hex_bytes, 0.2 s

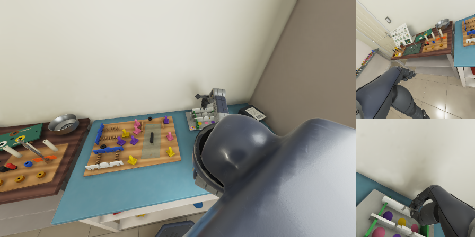R 189 590 728, -4 100 9, -4 -9 99, 0, tips 15 40 124, 24 54 126, 7 55 125, -11 43 56, -22 42 51. L -497 319 -193, 0 100 0, 79 0 -62, 96, tips 15 12 123, 21 -106 124, 4 -106 125, -13 -107 122, -28 -104 102. Base. Head -52 44. Camera 663, 0 70 72, 100 0 0

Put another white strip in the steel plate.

7F57FC826800800800FFF800800800800800800800800800800800800800800800800800800800800800000800800800800800800800800800800800800800800800800800800800800
